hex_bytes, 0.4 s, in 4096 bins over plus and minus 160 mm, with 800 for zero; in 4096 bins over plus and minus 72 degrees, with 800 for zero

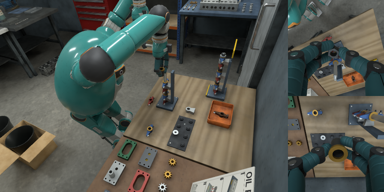R 29 465 652, 0 100 0, 40 0 91, 13, tips 0 -15 145, 12 15 146, -12 15 146. L -49 410 910, -2 100 1, 82 1 57, 7, tips 0 12 145, 12 -12 146, -12 -14 147. Base. Camera 780, -7 68 73, 100 10 0

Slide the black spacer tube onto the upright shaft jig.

8FAC6380D7FC7FD825FFF800800800800800800800800800800800800800800800FFF800800800800800800800800800800800800
